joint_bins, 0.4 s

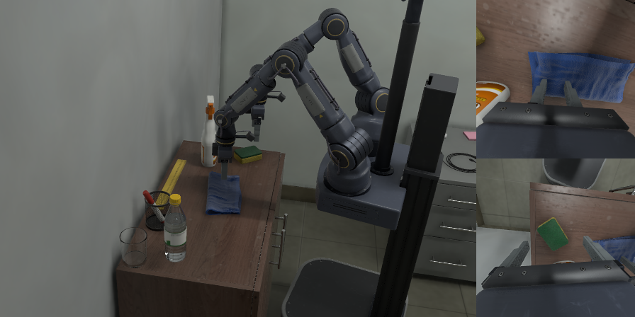R joints -43 45 -23 95 -2 51 3, 455 -18 127, 0 1 -100, -41 91 1, 110. L joints -19 44 -27 99 -4 40 26, 484 206 57, -1 1 -100, -40 91 1, 35. Torso joints 516. Camera -158 1779 1124, 30 -81 -51, -92 -38 5

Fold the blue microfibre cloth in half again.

142 125 127 115 126 139 114 255 121 139 131 117 131 131 138 81 128
